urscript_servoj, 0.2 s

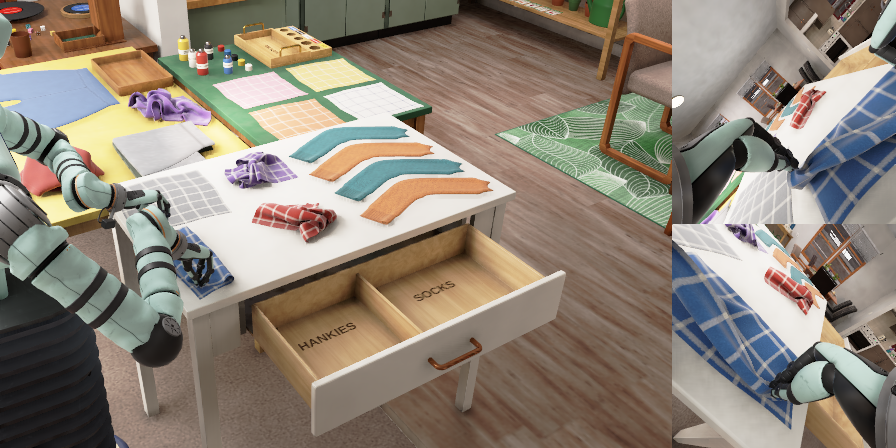R joints 36 36 -55 123 48 -112 106, 415 -94 867, 0 -1 -100, 100 3 0, 0, tips 11 35 105, 18 39 104, 4 41 106. L joints 41 41 -72 134 24 -120 127, 409 97 917, 42 0 -91, -91 -2 -42, 0, tips 9 -39 104, 17 -36 103, 6 -45 107. Torso joints 288. Base. Camera -6 -1325 1853, 44 71 -55, 85 -52 2
servoj([0.6293, 0.6271, -0.9662, 2.1479, 0.8337, -1.9571, 1.8526]) # right
rq_move(255) # right
set_thumb([0.011, 0.035, 0.105]) # right
set_index([0.018, 0.039, 0.104]) # right
set_middle([0.004, 0.041, 0.106]) # right
servoj([0.7125, 0.7141, -1.2609, 2.3359, 0.4119, -2.0983, 2.2081]) # left
rq_move(255) # left
set_thumb([0.009, -0.039, 0.104]) # left
set_index([0.017, -0.036, 0.103]) # left
set_middle([0.006, -0.045, 0.107]) # left
set_torso([0.288])
set_base([0.000, 0.000, 0.0000])

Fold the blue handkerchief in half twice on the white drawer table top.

servoj([0.6354, 0.6299, -0.9547, 2.1535, 0.8528, -1.9695, 1.8528]) # right
rq_move(254) # right
set_thumb([0.017, 0.068, 0.087]) # right
set_index([0.015, 0.020, 0.094]) # right
set_middle([0.004, 0.029, 0.099]) # right
servoj([0.7243, 0.7207, -1.2405, 2.3333, 0.4653, -2.0926, 2.1993]) # left
set_thumb([0.018, -0.073, 0.086]) # left
set_index([0.015, -0.020, 0.094]) # left
set_middle([0.004, -0.031, 0.099]) # left
set_base([0.000, 0.000, -0.0001])
